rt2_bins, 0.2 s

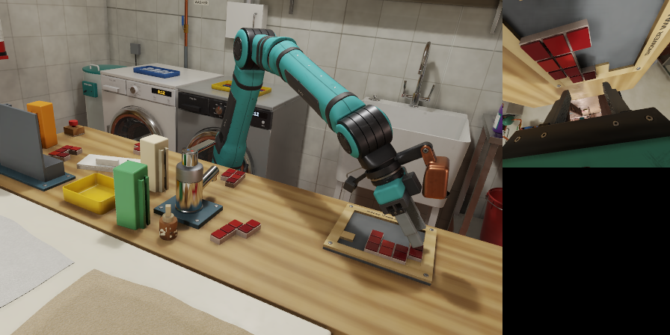R 690 594 59, 14 61 -78, -98 22 0, 60. Camera 1385 408 441, -89 -20 -40, -25 96 8

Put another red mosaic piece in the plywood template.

0 111 99 132 126 128 126 117
